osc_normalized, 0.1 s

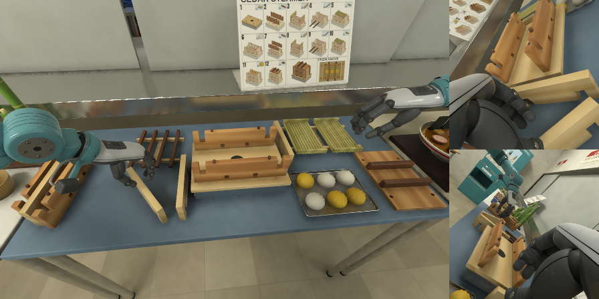R 501 -378 208, 8 40 -91, 18 90 41, 23, tips 15 28 124, 24 66 125, 6 66 125. L 489 178 107, 0 -1 -100, -62 78 0, 23, tips 15 -28 124, 24 -66 126, 7 -66 125. Base. Head -5 45. Camera 177 -7 497, 71 -7 -70, -9 -100 0

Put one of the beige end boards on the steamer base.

[0.000, 0.000, 0.000, 0.000, 0.000, 0.000, 0.53, 0.000, 0.000, 0.000, 0.000, 0.000, 0.000, 0.000, 0.000, 0.000, -0.002, 0.005, -0.007, 0.004, 0.001, -0.008, 0.52, 0.000, 0.000, 0.000, 0.000, 0.000, 0.000, 0.000, 0.000, 0.000, 0.000, 0.000, 0.000, 0.000, 0.000]
